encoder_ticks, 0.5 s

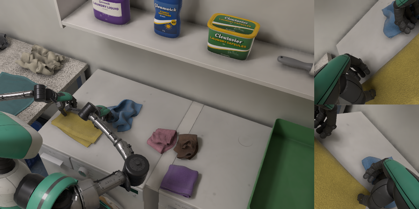R joints 91 35 -76 107 51 -81 59, 563 -33 880, 0 0 -100, 98 20 0, 37, tips 15 21 124, 21 73 125, 4 72 125, -12 72 121, -28 73 110. L joints 98 56 -82 115 61 -69 51, 560 143 881, 0 -1 -100, -98 21 0, 37, tips 15 -21 124, 21 -73 125, 4 -73 125, -12 -70 122, -28 -74 110. Torso joints 161. Base. Camera -224 -719 2066, 62 30 -72, 44 -90 0
3089,2443,1187,3271,2624,1131,2722,37,15,21,124,21,73,125,4,72,125,-12,72,121,-28,73,110,3161,2682,1112,3351,2739,1269,2625,37,15,-21,124,21,-73,125,4,-73,125,-12,-70,122,-28,-74,110,161,0,0,2048

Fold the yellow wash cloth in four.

3087,2440,1190,3263,2623,1136,2725,36,15,21,124,21,72,125,4,72,125,-13,73,122,-27,74,109,3162,2673,1113,3339,2740,1269,2621,35,15,-21,124,21,-73,126,4,-73,125,-12,-72,121,-27,-75,109,161,0,0,2048
